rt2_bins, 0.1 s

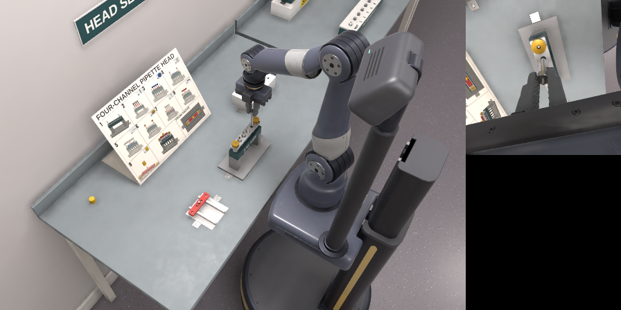R 374 -76 211, 0 0 -100, -100 1 0, 14. Base. Camera -111 793 1262, 33 -51 -79, -84 -55 1

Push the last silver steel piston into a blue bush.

0 128 128 124 128 128 128 254 128 128 128
